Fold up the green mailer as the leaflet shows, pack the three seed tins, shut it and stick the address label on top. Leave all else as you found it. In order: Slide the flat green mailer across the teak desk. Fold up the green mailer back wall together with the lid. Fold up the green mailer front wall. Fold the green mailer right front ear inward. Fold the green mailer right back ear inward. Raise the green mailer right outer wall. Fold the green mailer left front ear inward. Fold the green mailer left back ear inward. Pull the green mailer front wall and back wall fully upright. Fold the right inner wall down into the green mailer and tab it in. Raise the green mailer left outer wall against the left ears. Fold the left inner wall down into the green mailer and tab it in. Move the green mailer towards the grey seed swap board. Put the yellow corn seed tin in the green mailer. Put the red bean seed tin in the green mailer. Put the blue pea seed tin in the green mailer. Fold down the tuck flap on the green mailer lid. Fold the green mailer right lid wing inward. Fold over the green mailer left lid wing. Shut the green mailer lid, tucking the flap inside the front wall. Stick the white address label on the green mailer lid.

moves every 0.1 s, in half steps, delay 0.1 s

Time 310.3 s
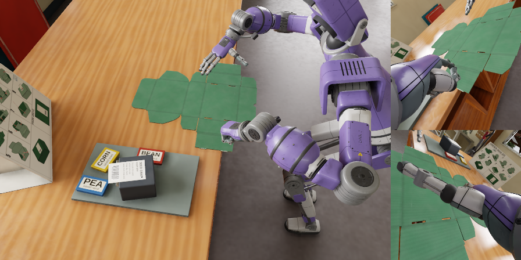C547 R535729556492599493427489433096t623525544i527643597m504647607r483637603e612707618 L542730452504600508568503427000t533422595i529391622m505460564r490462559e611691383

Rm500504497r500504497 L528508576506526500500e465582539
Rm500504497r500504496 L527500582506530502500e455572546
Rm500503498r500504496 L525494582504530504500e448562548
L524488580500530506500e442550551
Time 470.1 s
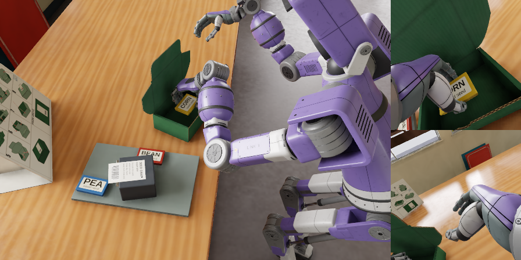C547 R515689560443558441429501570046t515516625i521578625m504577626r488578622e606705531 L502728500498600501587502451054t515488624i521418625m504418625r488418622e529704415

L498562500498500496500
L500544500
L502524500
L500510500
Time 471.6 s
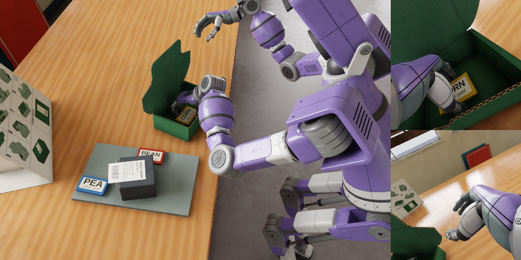C547 R515689560443558441429501570046t515516625i521578625m504577626r488578622e606705531 L501740500500600500587500451061t515491625i521415625m504415625r487415622e532707414

Lt500514500i500486500m500485500r500487500
Lt500515499i500487500m500484500r500485500
Lt500511498r500491500
Li500494499r500493500
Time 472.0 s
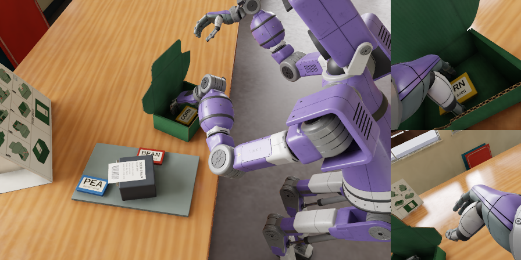C547 R515689560443558441429501570046t515516625i521578625m504577626r488578622e606705531 L501740500500600500587500451096t515510624i521398625m504395626r487397622e532707414

hold
Lm500499500
Lt500502500
hold
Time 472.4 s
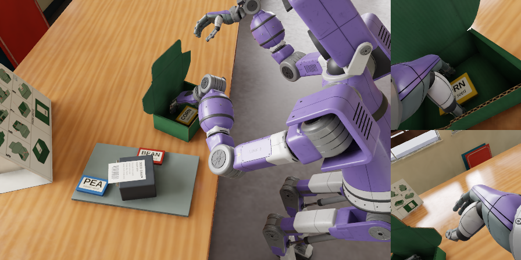C547 R515689560443558441429501570046t515516625i521578625m504577626r488578622e606705531 L501740500500600500587500451096t515511623i521396625m504394625r487393622e532707414

Lt500502499
hold
hold
hold
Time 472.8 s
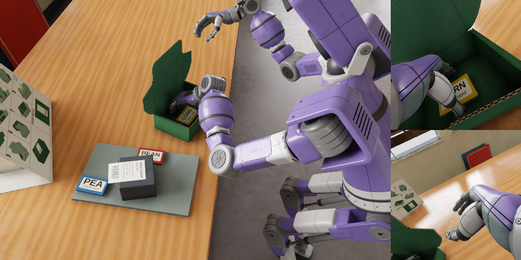C547 R515689560443558441429501570046t515516625i521578625m504577626r488578622e606705531 L501740500500600500587500451096t515513622i521396625m504394625r487393622e532707414

L500494500
L500458500t500501500e484482505
L502418500
L506400498502500504500t499500500
L507404489505498508500t500499501
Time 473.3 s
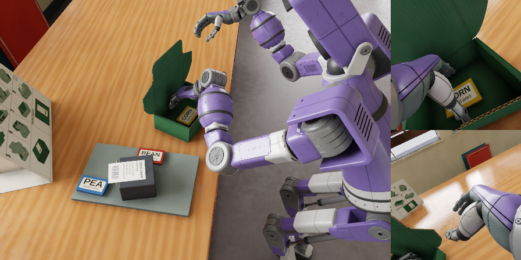C547 R515689560443558441429501570046t515516625i521578625m504577626r488578622e606705531 L501731500500600500587501451096t515513623i521396625m504394625r487393622e529704415

L495426460503496510500
L479450431503494508500
L469468414502492502500e479494433
L465478410500490498500e480492427
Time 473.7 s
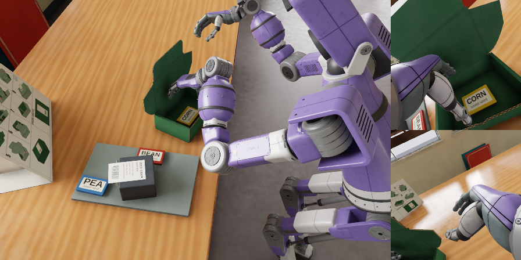C547 R515689560443558441429501570046t515516625i521578625m504577626r488578622e606705531 L499713490493600504589508454096t515512623i521396625m504394625r487393622e524701407

L463482409498490498500
L463484409498490498500
L461486409498490496500
L459486411498490496500
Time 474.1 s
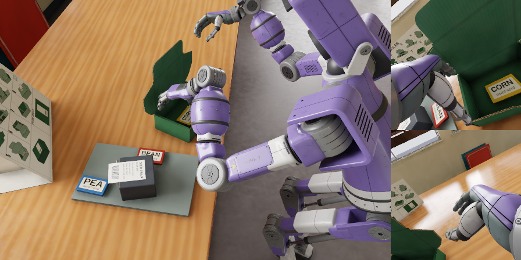C547 R515689560443558441429501570046t515516625i521578625m504577626r488578622e606705531 L491709470494600503592507461096t515512623i521396625m504394625r487393622e522699391

L451484414498488496500
L446488422498484496500
L431498439498478494500
L420512458498474494500e489482493
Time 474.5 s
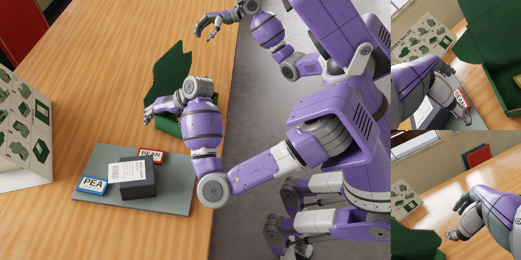C547 R515689560443558441429501570046t515516625i521578625m504577626r488578622e606705531 L479706451497600501596503472096t515512623i521396625m504394625r487393622e521696380

L440544479498480496500e500498496
L469570490498488498500
L490554497
L498518500
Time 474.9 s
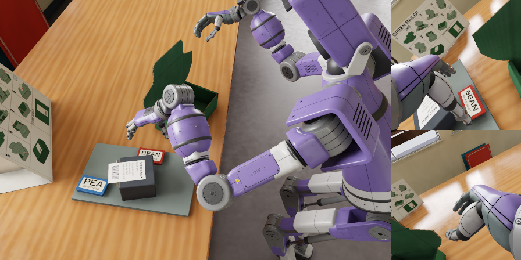C547 R515689560443558441429501570046t515516625i521578625m504577626r488578622e606705531 L469717447501600499599499484096t515512623i521396625m504394625r487393622e522698380

hold
hold
hold
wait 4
L500544500
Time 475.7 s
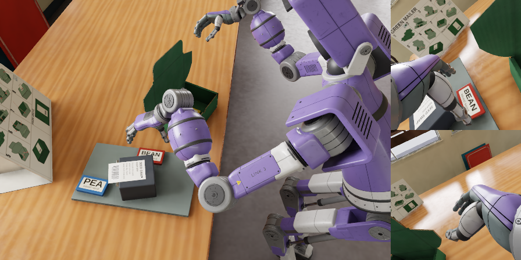C547 R515689560443558441429501570046t515516625i521578625m504577626r488578622e606705531 L469717447500600500599500484096t515512623i521396625m504394625r487393622e522698380

L498584500
L500584500
L500564500
L502544500
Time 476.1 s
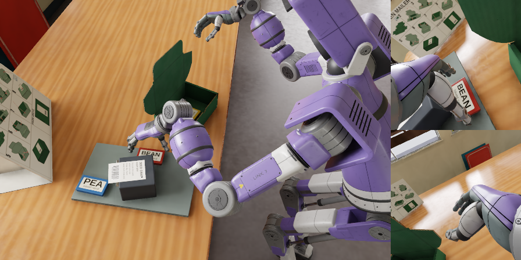C547 R515689560443558441429501570046t515516625i521578625m504577626r488578622e606705531 L468732447500600499599500484096t515512623i521396625m504394625r487393622e527703378

L502530500
L500516500
hold
hold
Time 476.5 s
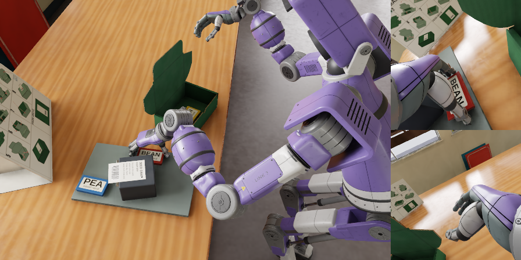C547 R515689560443558441429501570046t515516625i521578625m504577626r488578622e606705531 L468738447500600499599500484096t515512623i521396625m504394625r487393622e528705378

hold
Lt500491501i500506501m500506500r500505500
Li500510501m500511500r500511500
Lt500493501i500504501m500511500r500511500
Lt500491502i500501500m500498500r500502500
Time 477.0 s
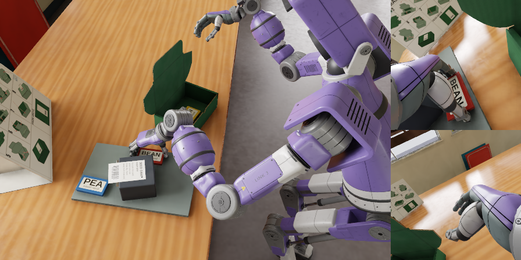C547 R515689560443558441429501570046t515516625i521578625m504577626r488578622e606705531 L469738447500600500599500484092t515507624i521400626m504400625r487399622e528705378

Lt500481503i500503501m500497500
Lt500474503i500509502m500501501r500501500
Lt499478503i500512503m500505501
Lt499478501i499515503m500508500r501505501
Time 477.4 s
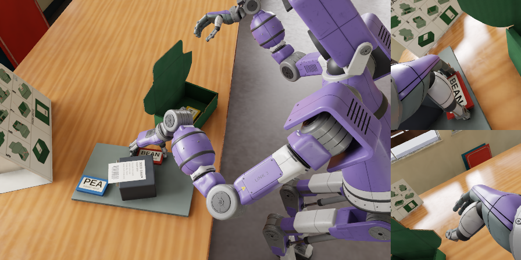C547 R515689560443558441429501570046t515516625i521578625m504577626r488578622e606705531 L469738447500600500599500484090t516503625i521398625m504398626r487399621e528705378

hold
hold
hold
L500482500
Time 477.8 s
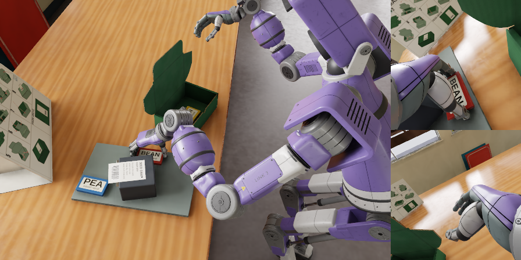C547 R515689560443558441429501570046t515516625i521578625m504577626r488578622e606705531 L468738447500600500599500484089t515504624i521400626m504400625r488400622e528705378

L500462500
L500432500e478476502
L502406502e470466506
L506400506500506500500e471464508
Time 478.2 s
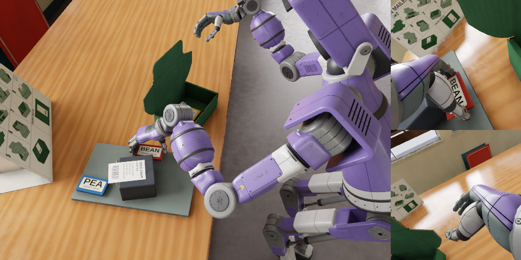C547 R515689560443558441429501570046t515516625i521578625m504577626r488578622e606705531 L469729447500600500599500484089t515505624i521400626m504400625r488400622e526702378

L515410511500514500500
L525434516498524502500
L534460521498532502500
L536480525498536502500
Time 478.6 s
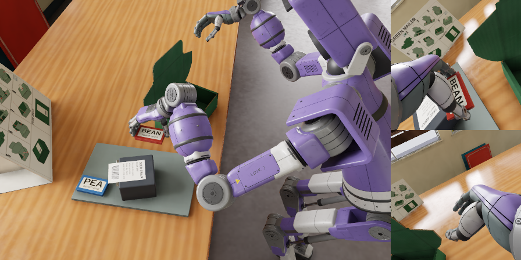C547 R515689560443558441429501570046t515516625i521578625m504577626r488578622e606705531 L473709450498600499596501470089t515505624i521400626m504400625r488400622e520695379

L536490527498538502500
L536498525498536502500
L538502525500538502500
L538502523500536502500
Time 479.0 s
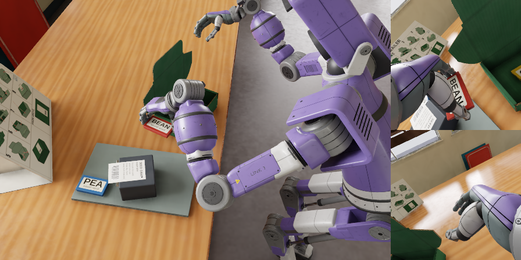C547 R515689560443558441429501570046t515516625i521578625m504577626r488578622e606705531 L480707455496600499585502448089t515505624i521400626m504400625r488400622e521695379

L538502525498536504500
L538502525498536504500
L536504525498536502500
L536504525498536502500
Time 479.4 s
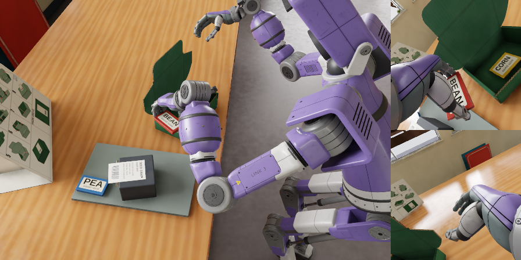C547 R515689560443558441429501570046t515516625i521578625m504577626r488578622e606705531 L489708461493600499565504424089t515505624i521400626m504400625r488400622e521696378

L538504525500536502500
L538502523500536502500
L536502523498536502500
L536502525498536502500
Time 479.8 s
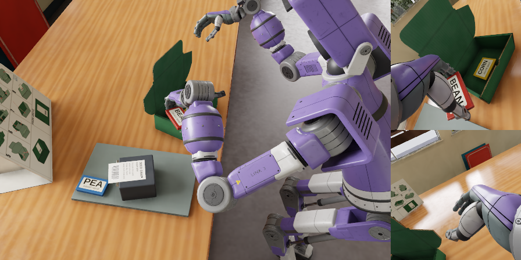C547 R515689560443558441429501570046t515516625i521578625m504577626r488578622e606705531 L497709466491600500544504411089t515505624i521400626m504400625r488400622e521696378

L536504525498536502500
L538504525498536502500i500512502r499504501
L538502525500536502500
L536502525500536502500
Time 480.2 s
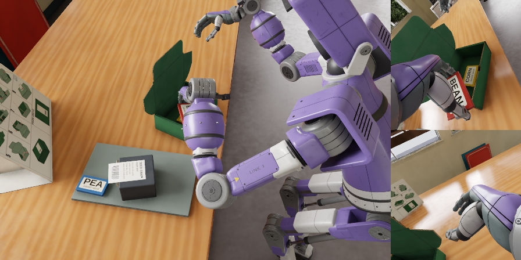C547 R515689560443558441429501570046t515516625i521578625m504577626r488578622e606705531 L506710472489599502514503401089t515505624i521400626m504400625r487400622e521696382

L536504523498536502500
L536504523498536502500
L534502525498536502500
L532504528498536502500
